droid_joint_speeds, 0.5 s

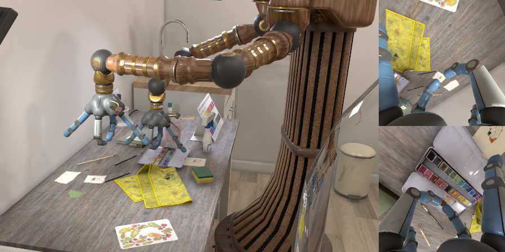R joints 17 66 -98 95 65 -78 5, 594 112 45, 2 11 -99, 25 96 11, 9, tips 0 -14 163, 135 0 167, 0 15 163, -137 0 165. L joints 63 82 -89 85 82 -89 -77, 724 499 219, 0 -1 -100, 17 99 -1, 20, tips 0 20 163, 146 0 157, 0 -20 163, -146 0 157. Torso joints 346. Base. Camera 417 1830 749, 1 -95 -33, -100 -2 3

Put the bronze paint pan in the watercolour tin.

[-0.01, -0.04, -0.04, 0.02, -0.01, 0.03, -0.10, 1.00, 0.000, 0.000, 0.000, 0.000, 0.000, 0.000, 0.000, 0.000, 0.000, 0.000, 0.000, 0.000, 0.00, 0.00, 0.00, 0.00, 0.00, 0.00, 0.00, 0.90, 0.000, 0.000, 0.000, 0.000, 0.000, 0.000, 0.000, 0.000, 0.000, 0.000, 0.000, 0.000, 0.000, 0.000, 0.000, 0.000]
